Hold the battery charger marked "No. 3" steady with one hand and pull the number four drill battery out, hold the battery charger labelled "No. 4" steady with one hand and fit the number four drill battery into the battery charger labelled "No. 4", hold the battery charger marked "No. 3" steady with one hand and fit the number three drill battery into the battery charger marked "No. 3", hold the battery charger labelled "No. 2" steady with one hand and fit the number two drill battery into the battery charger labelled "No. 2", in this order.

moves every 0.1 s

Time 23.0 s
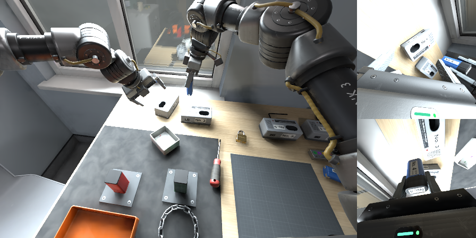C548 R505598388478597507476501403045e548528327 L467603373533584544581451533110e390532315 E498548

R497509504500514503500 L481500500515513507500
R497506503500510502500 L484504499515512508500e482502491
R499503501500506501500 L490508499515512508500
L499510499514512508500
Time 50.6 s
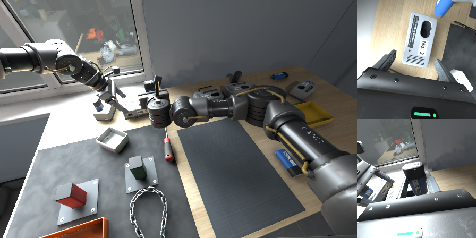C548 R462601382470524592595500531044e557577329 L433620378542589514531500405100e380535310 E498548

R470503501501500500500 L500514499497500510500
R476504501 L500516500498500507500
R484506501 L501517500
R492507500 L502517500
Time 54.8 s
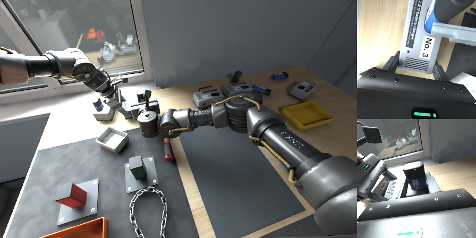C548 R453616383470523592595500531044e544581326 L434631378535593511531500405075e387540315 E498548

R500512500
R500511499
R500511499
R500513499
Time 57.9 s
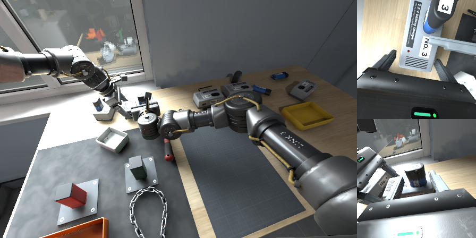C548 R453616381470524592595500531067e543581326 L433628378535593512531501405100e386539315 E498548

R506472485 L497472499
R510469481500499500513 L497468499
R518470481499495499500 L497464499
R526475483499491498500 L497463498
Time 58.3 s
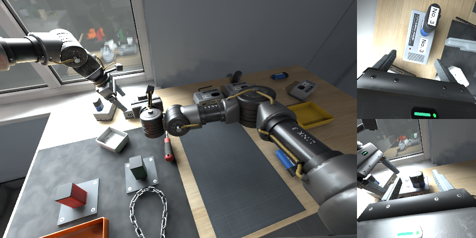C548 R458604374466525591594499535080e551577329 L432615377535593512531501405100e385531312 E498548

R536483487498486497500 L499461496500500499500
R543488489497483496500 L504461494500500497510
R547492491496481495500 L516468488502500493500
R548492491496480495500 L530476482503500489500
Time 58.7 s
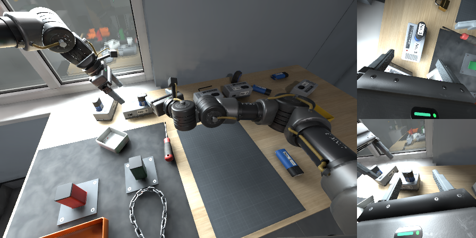C548 R474599370448531580583496555080e576581326 L436601374541590514531501405110e382524308 E498548

R549493491495480494500 L541484477505500485500
R550494489494481493500 L547487474505500483500e475513487
R552495489492482492500 L550490472506500481500e476517488
R554495489491483491500 L551489472506500481500
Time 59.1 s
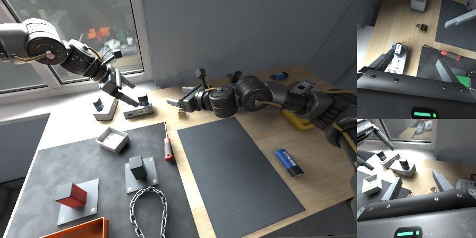C548 R495596366434542562566494575080e603573319 L454596364560577520531501405110e372528303 E498548

R554494489490484490500 L551489472506500481500
R553495489489486489500 L549489473505500482500
R550495491488488489500 L545490475505500483500
R542496492489491491500 L538491479504500485500
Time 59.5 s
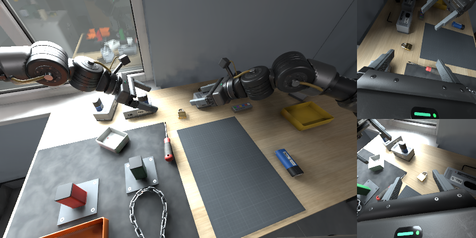C548 R514594362431559542551498586080e619560311 L473592353576560526531501405110e368537302 E498548

R529497494492494494500 L526494485503500489500
R517499497495496496500 L515497491
R507500499 L506499497501500497500
hold
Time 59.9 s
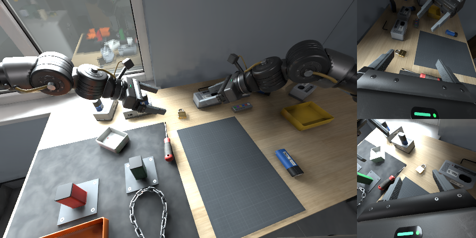C548 R521593360432564536547500588080e623556308 L479591350580553527532500405110e368541303 E498548

L500500500
hold
hold
B496500495
B486500482
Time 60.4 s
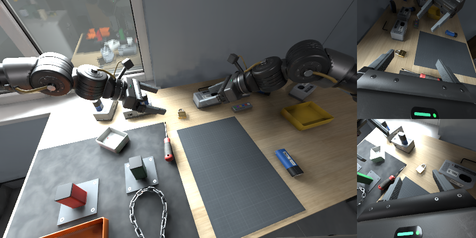C548 R521594360432564536547501588080e623556307 L479591350580553527532500405110e368541302 E498548

B473501464
R503498496 L502498496 B461502446
R504497495501501500500 L504497496 B453503436
R503498497 L503498498500501501500 B451503436
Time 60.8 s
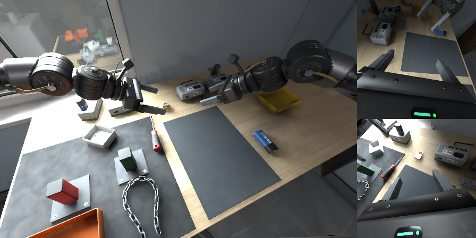C548 R521594360432564536547500588080e622556308 L479590350581553527531500405110e368542303 E498548

B455502442
L497500501500500500500 B465502456
L497502502 B478501472
R498502502 B492500489
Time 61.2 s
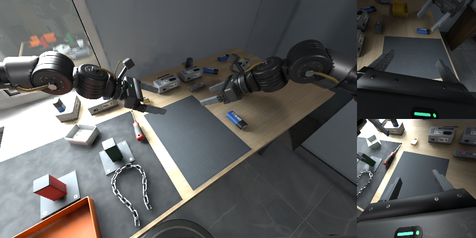C548 R521593361432564537548500588080e623556309 L479590351580553526531501405110e368541304 E498548

R497503504 L497502503 B500500493
B502500485
B502500473
R503498498 L503498498 B502500462
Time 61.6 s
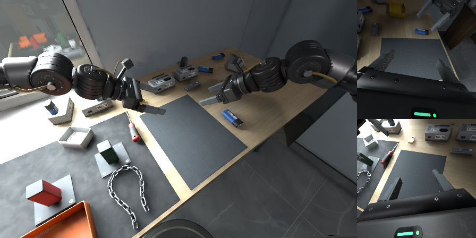C548 R521594360433565536547500588080e623556307 L479591350581553526531500405110e369541302 E498548

L504499499 B503500453
R502500500 B504500445
B505500438
L500500500 B505500433
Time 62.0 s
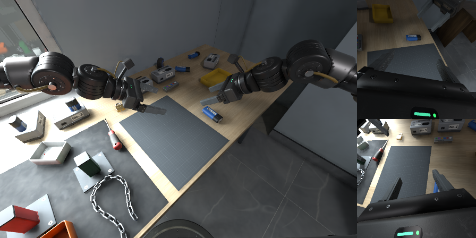C548 R521594360433564536548500588080e623556307 L479591350580553526531500405110e369541303 E498548

B504500427
L502499499 B504500422
R501500499 B505500418
B506500418
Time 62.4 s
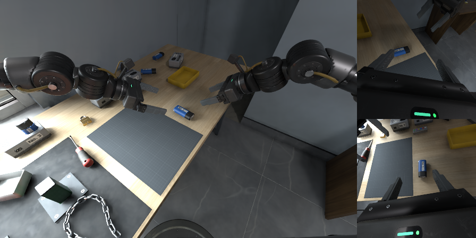C548 R521594360433564536547500588080e623556308 L479590350580553526531500405110e368541303 E498548

B506500417
B506500418
B505500419
B505500424
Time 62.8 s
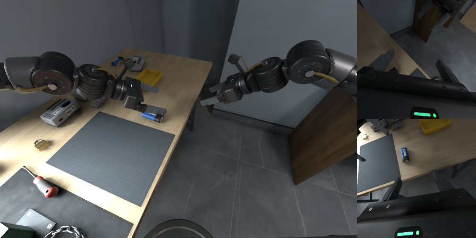C548 R521594360433564536547500588080e623556307 L479590350580553526531500405110e368541303 E498548

B505500427
B504500435
L499500500 B504500441
R499499500 B503500450
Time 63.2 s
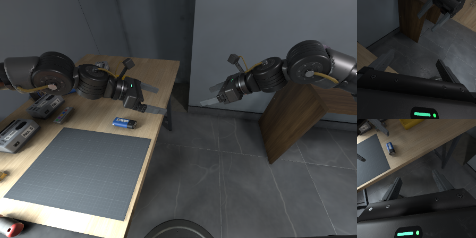C548 R521594360433564536547500588080e623556307 L479590350580553526531500405110e368541303 E498548

B503500459
L498500500 B502500468
R498500499 B502500477
B501500488
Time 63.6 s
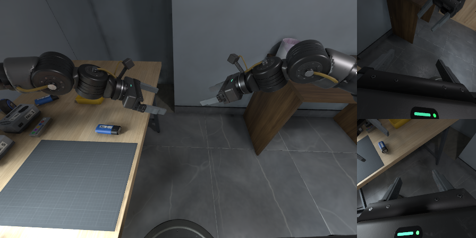C548 R521594360433564536547500588080e623556307 L479590350580553526531500405110e368541303 E498548

R498500500 L499500499 B502500497
B507500501
B515500501
B523500500
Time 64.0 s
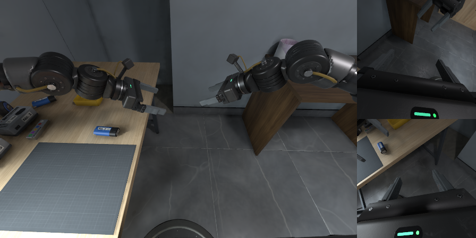C548 R521593361433564537547500588080e623556309 L479590351580553527531501405110e368542304 E498548

B530500499
B538500498
B545500498
B551500498
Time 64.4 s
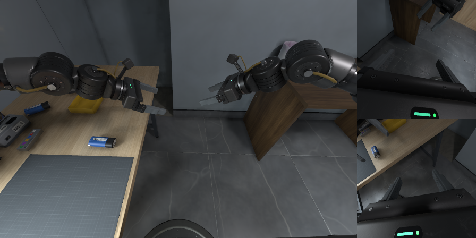C548 R521593361433564536547500588080e622556308 L479590350580553526531500405110e368542304 E498548

B556500498
B562500499
B565500499
B569500499
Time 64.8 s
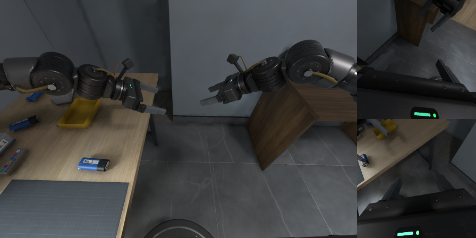C548 R521594361433564536547500588080e622556308 L479590350580553526531500405110e368541303 E498548

B571500499
B573500499
R500500500 B573500498
B574500498
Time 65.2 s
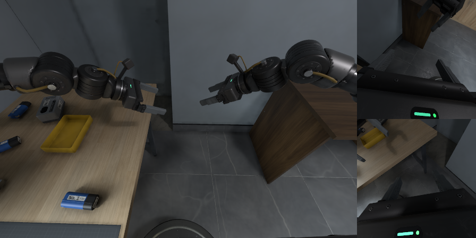C548 R521594360433564536547500588080e622556308 L479591350580553526531500405110e368541303 E498548

B573500499
B572500499
B569500499
B564500499
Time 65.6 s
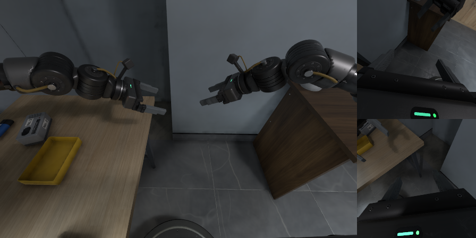C548 R521594360433564536547500588080e623556307 L479591350580553526531500405110e368541302 E498548

B560500499
B556500499
B550500499
B544500499
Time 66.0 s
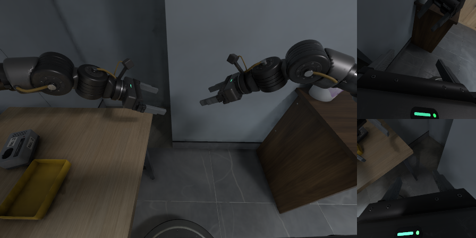C548 R521594360433564536547500588080e623556307 L479591350580553526531500405110e368541303 E498548

B536500499
B529500500
B521500500
B514500500
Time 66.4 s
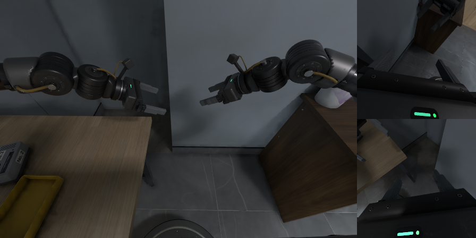C548 R521594360433564536547500588080e622556307 L479591350580553526531500405110e368541303 E498548

hold
B501500504
B501500511
L499499499 B504500518
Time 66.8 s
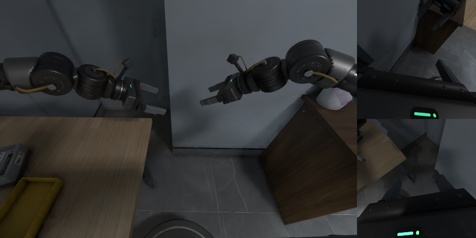C548 R521593360432564536547500588080e622556308 L479590350580553526531500405110e368541303 E498548

B506500525
R498501502500499500500 B507500531
L499500500 B508500537
B510500543
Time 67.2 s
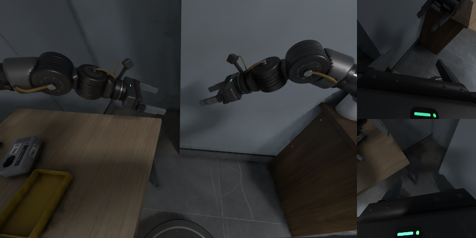C548 R520594360432564536547500588080e622556308 L478591350580553526531500405110e368541303 E498548

B512500549
B513501556
R499501501 L499501501 B514501560
R499500500 B515501565
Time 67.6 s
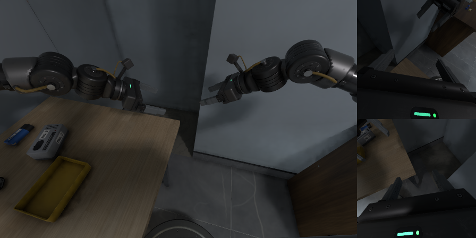C548 R520594360432564536547500588080e622556308 L478591350580553526531500405110e368541302 E498548

L499499499 B516501568
R499500500 B517501572
L499500500500499500500 B518501577
B519501580
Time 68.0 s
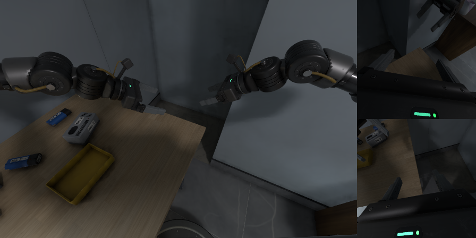C548 R520594360432564536547500588080e622556308 L478590350580553527531500405110e367541302 E498548

B520502584
B520502585
B520502585
B521502586
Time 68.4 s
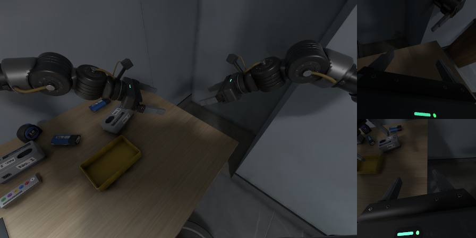C548 R520594360432564536547500588080e622556308 L478591350580553527532500405110e368541302 E498548

B520502586
R499499500 B520502586
R499499499 B520502585
B520502584
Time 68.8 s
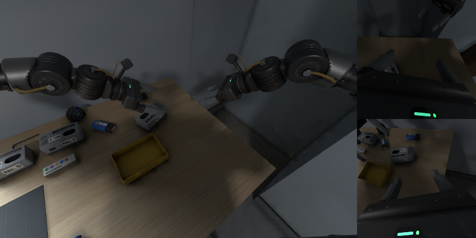C548 R520593360432564536547500588080e622556308 L478591350580553527532500405110e367542302 E498548

B520502583
B519502581
B518502577
B517502574
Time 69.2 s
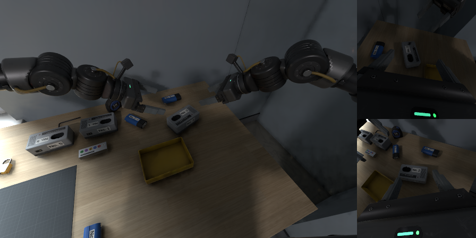C548 R520594360432564536547500588080e622556308 L478591350580553527532500405110e368541302 E498548

B517502569
B516501565
R501500500 B514501561
B512501556
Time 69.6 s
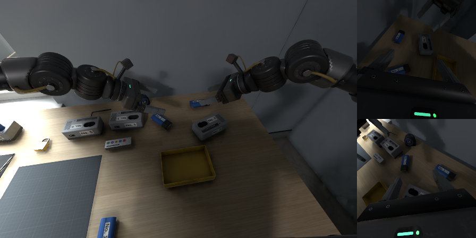C548 R520594360432564536547500588080e622556308 L478591350580553527532500405110e368541302 E498548

L501499499 B512501551
B511501545
L501500500 B509501538
R501500500 B507501532
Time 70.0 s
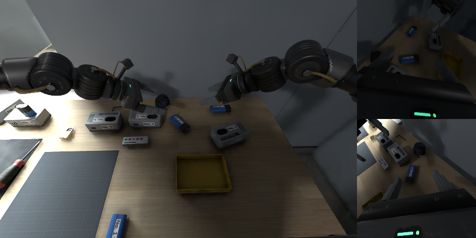C548 R520594360432564536547500588080e622556308 L478591350580553527532500405110e368541302 E498548

B505501525
R501499499 L501499499 B504501519
L501499500500501500500 B503501512
R502500499 L501500500 B501501506
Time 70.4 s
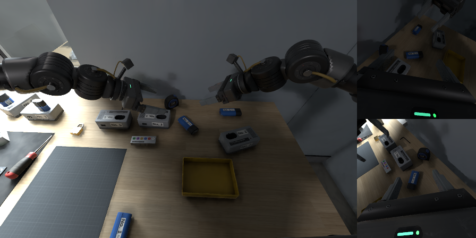C548 R521594361432564536547500588080e622556308 L479590350580553527531500405110e368541303 E498548

hold
hold
hold
hold
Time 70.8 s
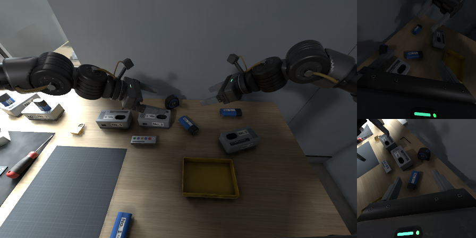C548 R521593360432564536547500588080e623556308 L479590350580553526531500405110e368542303 E498548

L500500501
hold
hold
hold
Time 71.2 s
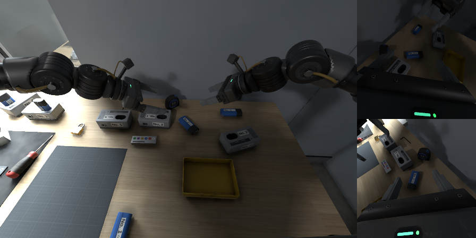C548 R521594360432564536547500588080e623556308 L479590350580553526531500405110e368541303 E498548

hold
R499502499500501500500 B500500500
R498506498501503501500
R494515496502506502500
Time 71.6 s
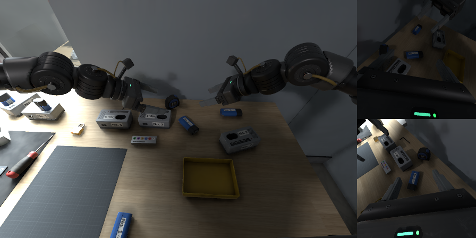C548 R520595360433563538549500587080e623557308 L479590350580553526531500405110e368541303 E498548

R491523494502510502500
R487531491503513503500
R486535490504516504500
R486537489505516505500
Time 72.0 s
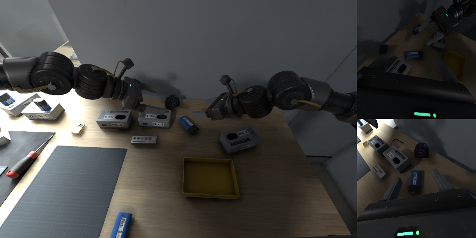C548 R515608357438558553565499576080e621567308 L479590350580553526531500405110e368541303 E498548

R486536489505516506500
R487534489504515505500
R489528491504513505500
R493519494503508503500
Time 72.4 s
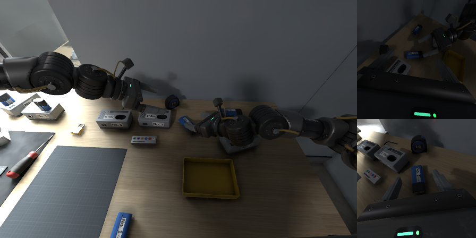C548 R510620352446551567578500563080e616585307 L479590350580553526531500405110e368541303 E498548

R497511497501505502500
R499503499501502501500
hold
hold
